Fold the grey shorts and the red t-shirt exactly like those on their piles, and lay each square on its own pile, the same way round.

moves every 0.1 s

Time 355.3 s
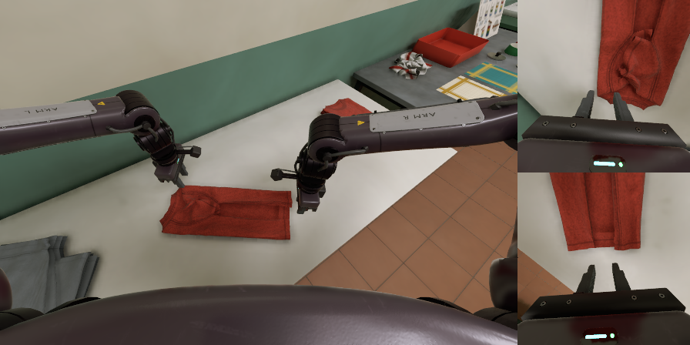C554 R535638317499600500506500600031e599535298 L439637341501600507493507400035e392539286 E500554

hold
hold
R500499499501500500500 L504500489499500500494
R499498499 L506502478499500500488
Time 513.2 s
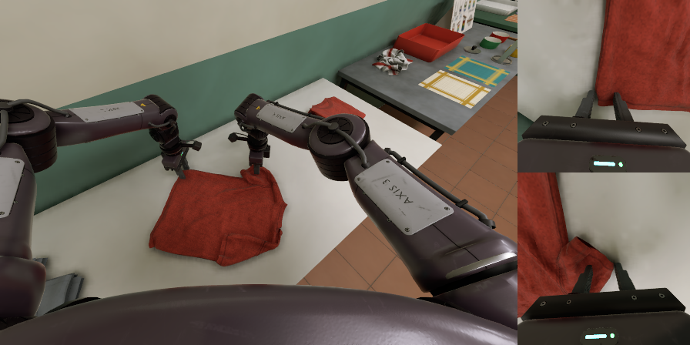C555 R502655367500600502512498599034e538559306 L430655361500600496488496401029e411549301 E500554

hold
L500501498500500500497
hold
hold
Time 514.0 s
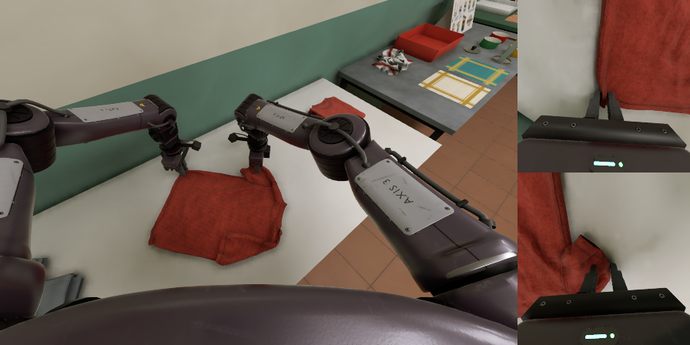C555 R502655367500600502512498599018e539559306 L430655361500600496488496401013e411549301 E500554

R502500498500500500497
hold
R501500498
hold
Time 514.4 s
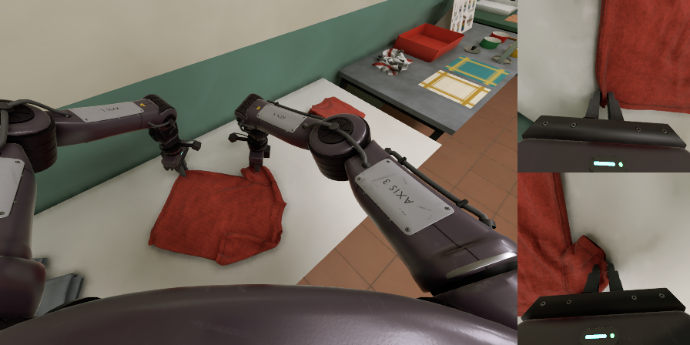C555 R502655367500600502512498599015e538560306 L430655361500600496488496401013e411549301 E500554

R501500498500500500493 L501501499500500500493
R501500498500500500493 L501501499500500500493
R502500497500500500495 L500502498501500500493
R502500497
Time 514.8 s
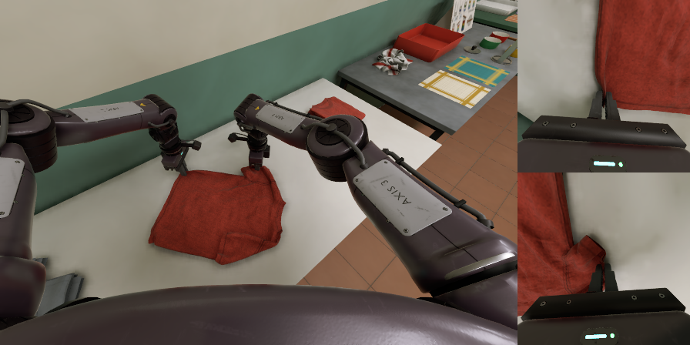C555 R502655367500600502512498599004e538560306 L430655361500600496488496401004e411549301 E500554

L500502498500500501500
hold
hold
hold
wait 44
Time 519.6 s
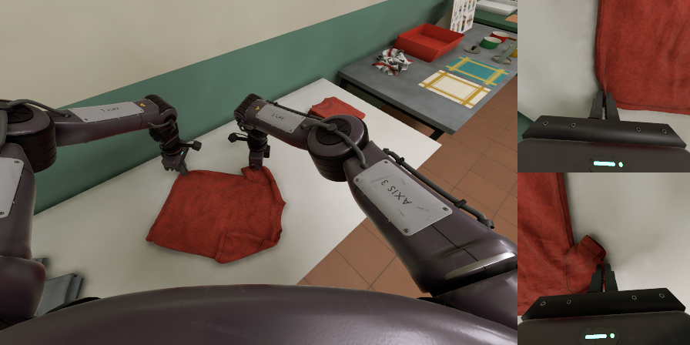C555 R502655367500600502512498599004e538560306 L430655361500600496488496401004e411549301 E500554

R502496497502500500500 L500499498502500500500
R502490496503500500500 L500497498504500499500
R501484495504500500500 L500494498506500499500
R501482493504500500500 L500492497507500499500
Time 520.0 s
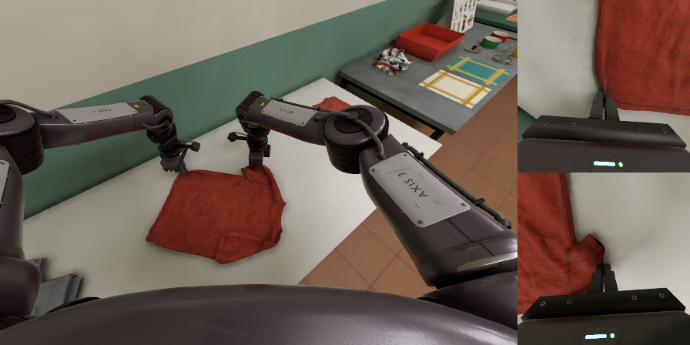C555 R502652366500600506512494599004e545556307 L430654360501600502488502401004e406547298 E500554

R501482491505500500500 L500491495507500500500
R501482490505500500500 L500490495508500500500
R500482487506500499500 L500490495508500499500
R499481484507500499500 L500491493507500499500
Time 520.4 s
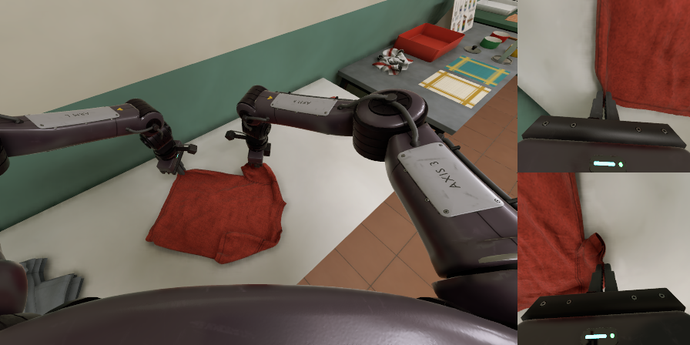C555 R502644362501599514512486598004e556550309 L430651359501599513488513402004e398545292 E500554

R499482480507500499500e516486501 L500491491507500499500
R499483477507500499500 L500491490508500499500
R498486473507500499500 L500492489508500499500
R498489471508500499500 L500493488508500499500
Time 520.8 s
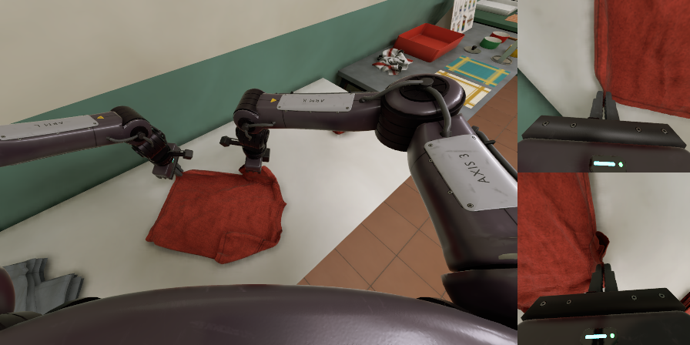C555 R501637353503597524511475596004e563544309 L429647355503597524488524404004e390544284 E500554

R498491470508500499500 L499495487508500499500
R497494468508500499500e499495500 L499497486508500499500
R496498467508500499500e491489500 L500498486508500499500
R497502468508500499500e487486499 L500499486508500499500
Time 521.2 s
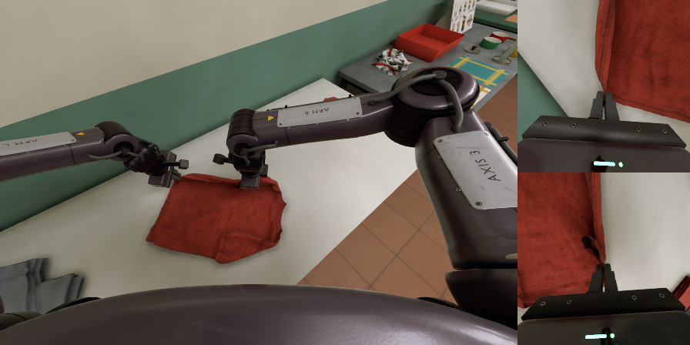C555 R499635341504594535511465593004e563541309 L429646350504594534489535407004e383545275 E500554

R497504469508500499500e479487499 L499501487508500499500
R498506471508500499500e477492499 L499502488508500499500
R498509473508500499500e473495498 L500503489508500499500
R499513475508500499500e470498497 L500505489508500499500
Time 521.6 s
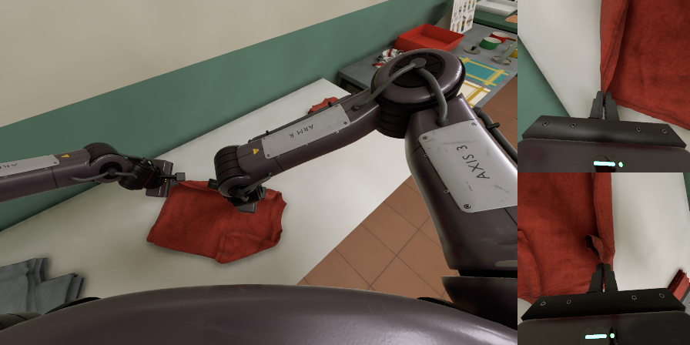C554 R498637329505589546511454588004e554537309 L429647346506589546490546412004e378547266 E500554

R499514480507500499500e469503496 L500505491507500499500e493508483
R499514484507500499500 L500504493507500499500
R499515487507500499500 L500505494507500499500
R500515490506500500500 L500505495507500500500
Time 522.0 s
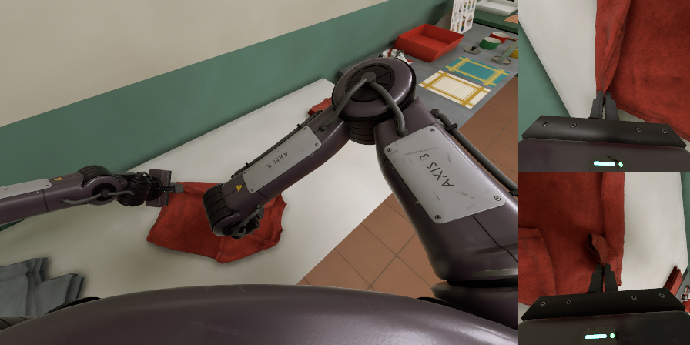C554 R497644320506582557509443582004e542540308 L428649342507583556491556418004e376550259 E500554

R501514492506500500500 L501505496506500500500
R500513494505500499500 L501505497505500499500e499506495
R500512496505500499500 L501504498504500499500e499507495
R501510497504500500500e493515497 L500504498504500500500
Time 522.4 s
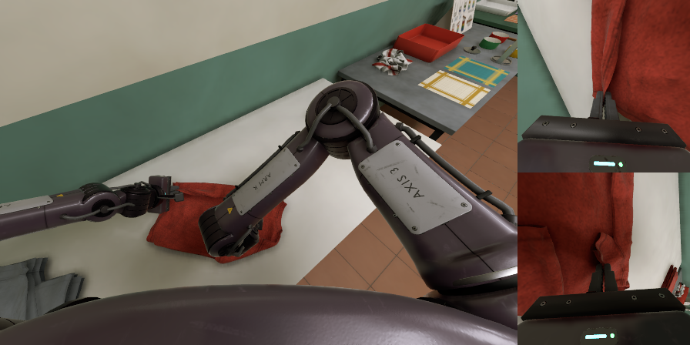C554 R497650318507577563509437577004e534546306 L428652341508578562491562422004e375553256 E500554

R501506498502500500500e499512499 Le500501501
hold
hold
hold
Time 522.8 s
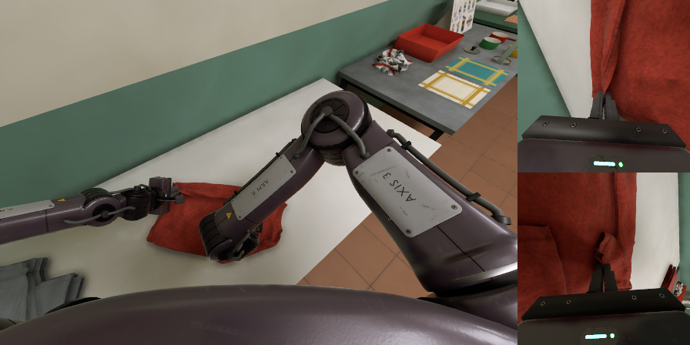C554 R497652318507576564509436576004e534549306 L428653341508577564491564424004e375553256 E500554

hold
hold
R502499498
R503499498
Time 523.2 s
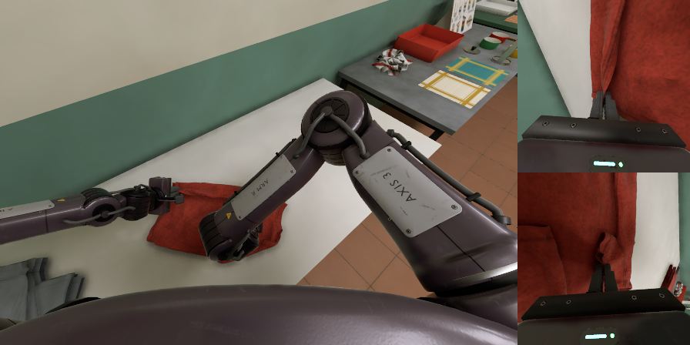C554 R497652318507576564509436576004e534549306 L428653341508577564491564424004e375553256 E500554

hold
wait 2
R501500499500500500510 L501499499500500500508
R501500499500500500509
hold
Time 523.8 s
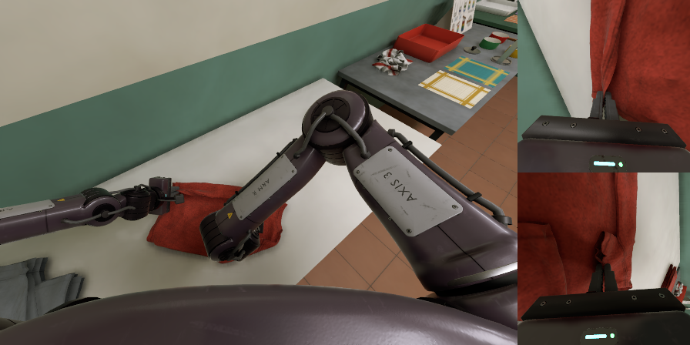C554 R497652317507577564509436576010e535549306 L428653341508577564491564424005e375553256 E500554

hold
hold
R501499499501500500497
R501499499501500500494
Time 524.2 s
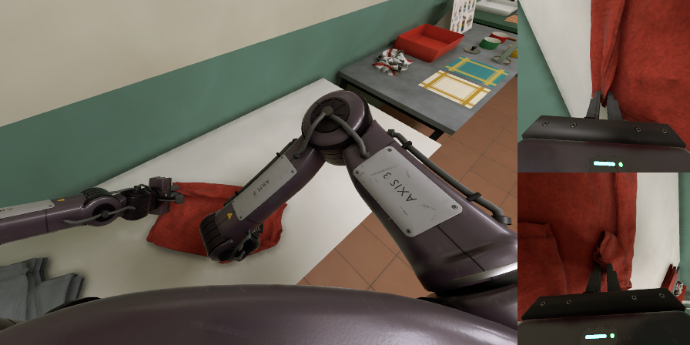C554 R497652317507576564509435576010e534549306 L428653341508577564491564424012e375553256 E500554

hold
R501499499500500500507
hold
hold
hold
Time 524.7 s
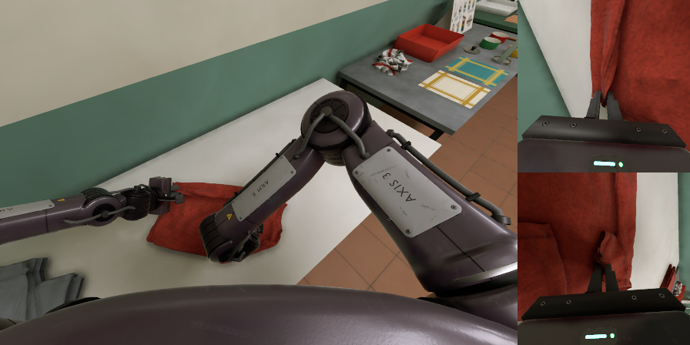C554 R497652317507576564509435576012e534549306 L428653341508577564491564424012e375553256 E500554

hold
hold
R501500500500500501510 L500499499500500500510
hold
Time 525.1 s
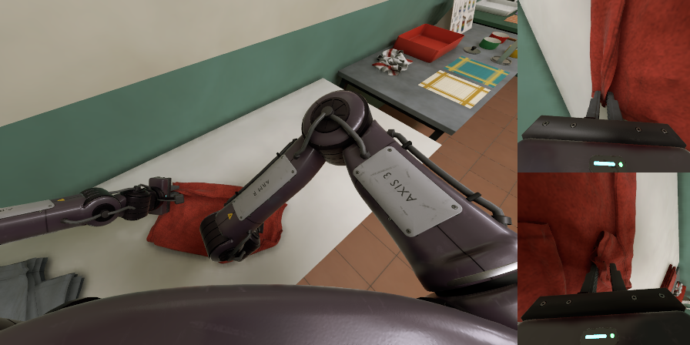C554 R497652318507576564509435576022e535549306 L428653341508577564491564424012e375553256 E500554

hold
hold
hold
hold
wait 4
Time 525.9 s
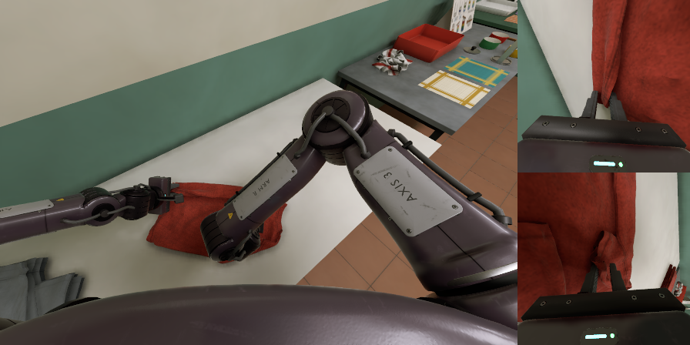C554 R497652318507576564509435576022e535549306 L428652341508577564491564424021e375553256 E500554

R500500497497501500500 L501501497497500501500
R499500495494501500500 L501502495494500501500
R499500495493500500500 L501503493493500501500
R499500495492500501500 L500503491491501501500
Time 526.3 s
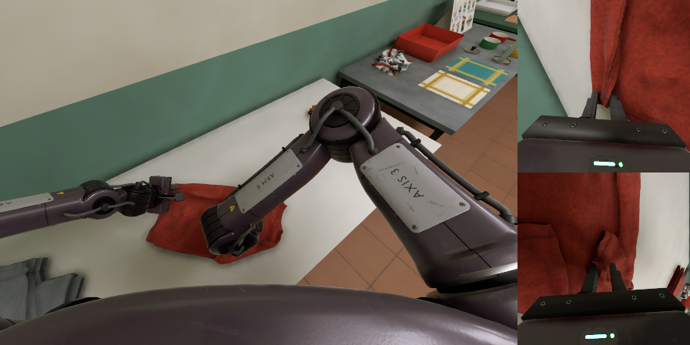C554 R497652316507581559510441580022e537548307 L428653340507580559491559420021e375552257 E500554

R499500493490500501500 L500502490490501501500
R499500492489500501500 L499502489489500502500
R499500491488500501500 L500502488487500502500
R499500490487500502500 L500502487486500502500
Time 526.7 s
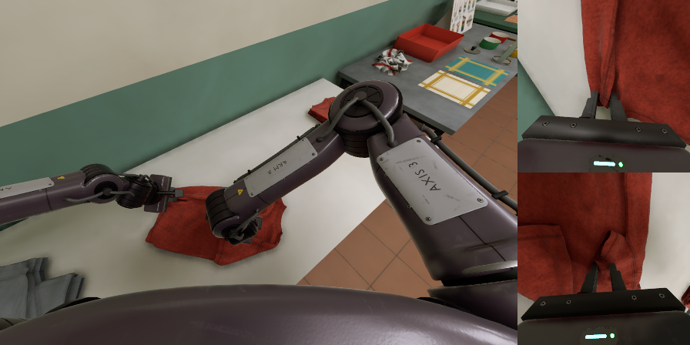C554 R496653313506590542511457590022e544547309 L428653335505590543489543410021e376551260 E500554

R500500489486500502500 L499501486485500502500
R500499488485500502500 L499500485485500502500
R499499488484500502500e517499502 L499499484484500502500
R499499490484500502503e514499502 L499498484484500502504
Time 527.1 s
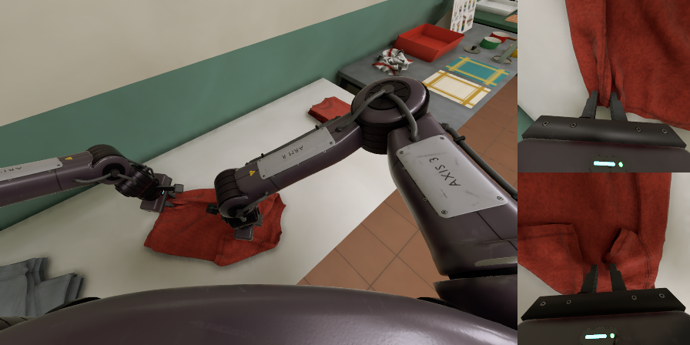C555 R495652308503598520512479597022e553546310 L427653329503598521488521403022e378549266 E500554

R498493492488500502500 L499493484487500502500
R498488494491501501505 L498488484491500502507
R497482495493500501500 L497483483493500501500
R497478495494500501500 L497480482494500501510
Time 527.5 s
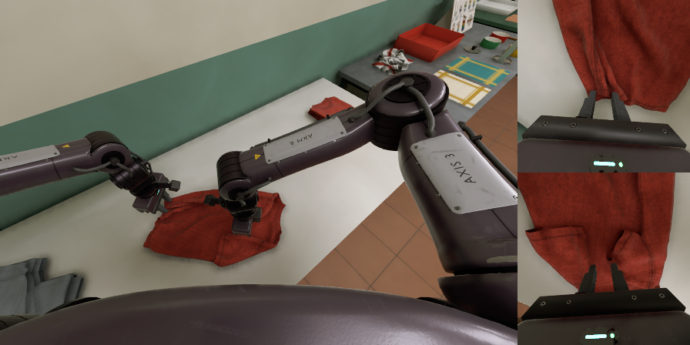C555 R493646306501600507512493599027e557544310 L425648322501600507488507401032e379548268 E500554

R496483495495500501500 L497485481496500501500
R495490495497500500504 L497492481497500500500
R493494495498500500500 L497496480
R491495495 L497497479500500500504
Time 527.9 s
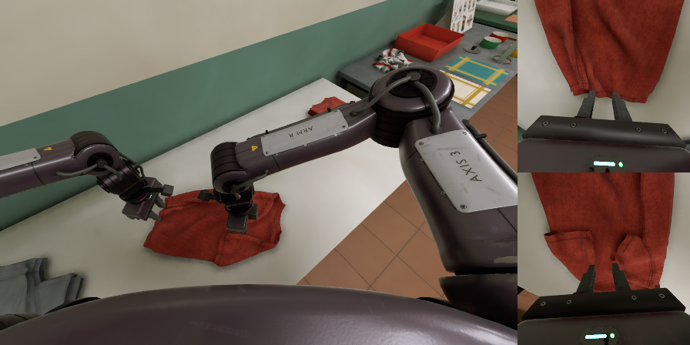C555 R490642304501600502512498599031e557542310 L423644314501600504488504401036e377547262 E500554

R491496495 L497498477
R491496494499500500503 L497498477
R490497494 L498498478
R490498494 L498498479499500500503
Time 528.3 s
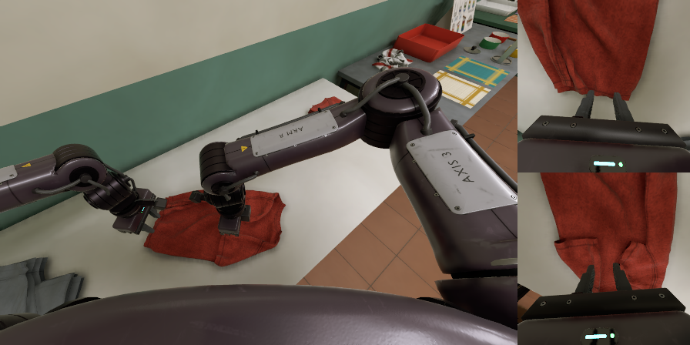C554 R486641302501600501512499599034e553543310 L422644304501600504488504401039e374548254 E500554

R490498495 L498499480
R491499495499500500500 L498499481
R492499496 L498499483
R493499496500500501503 L498499486
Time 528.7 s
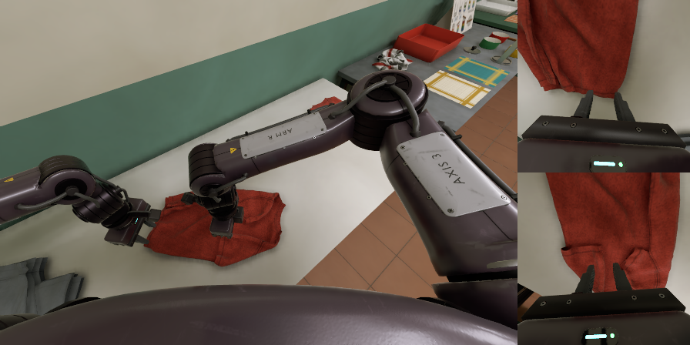C554 R482640300501600500512500599034e549543309 L421644297501600503488503401039e373549246 E500554

L500500491
R500500498
L501499499
hold
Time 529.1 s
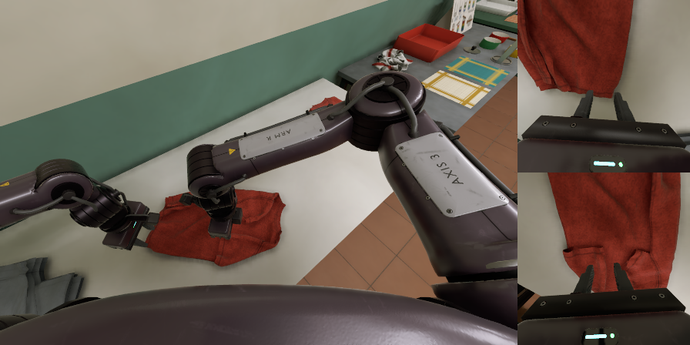C554 R481640300500600500512500599037e548544309 L420644295501600503488503401039e372549244 E500554

hold
hold
L503499508500500501497
L505499518500500501491
L506499524e505495530
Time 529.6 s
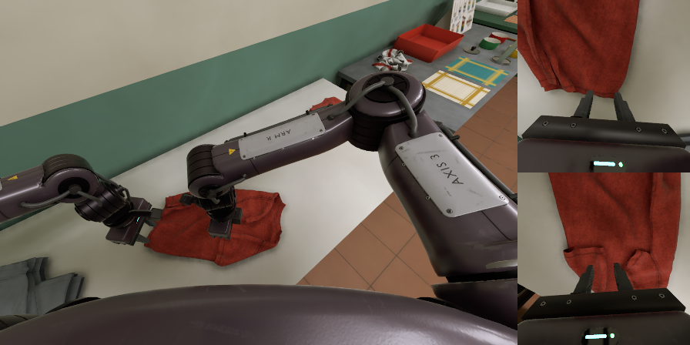C554 R481640300500600500512500599037e549544310 L421644298500600503488503401039e373548249 E500554

L506499526500500500483e507493530
L507499528
L507499528499500500483
L507499527
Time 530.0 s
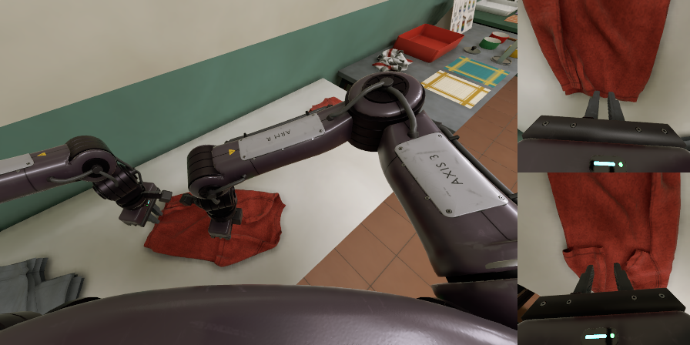C554 R481641300500600500512500599037e548544309 L424644310500600502488502401015e377546262 E500554

L506499526499499500495
L506499524
L505500522
L505505520
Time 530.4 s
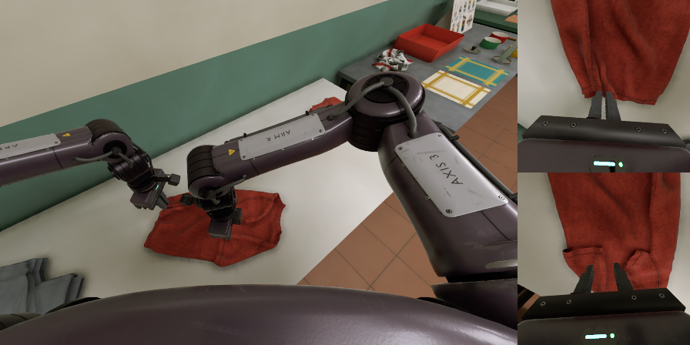C555 R481641300500600500512500599037e548544309 L426644323500600501489501401007e381546272 E500554

L505510517
L503513512
L502514506500500501503
L501513502500500500503
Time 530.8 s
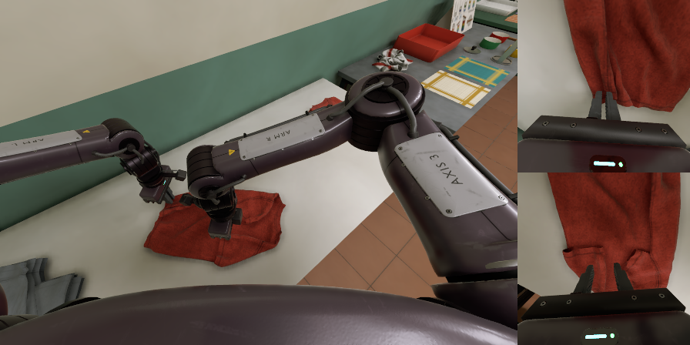C555 R481641300500600500512500599037e548544309 L427650329500600500489500401007e385548277 E500554

L501512499500500500503
L500509499501500500503
L501508499501500500497e504500506
L501504499500500500500e503500504
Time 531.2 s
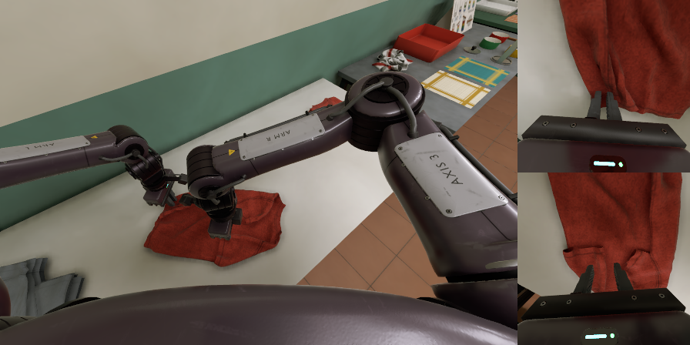C554 R481641300500600500512500599037e548544309 L427655329500600501488501401010e386549279 E500554

Le502500503
L500502499500500500504
hold
hold
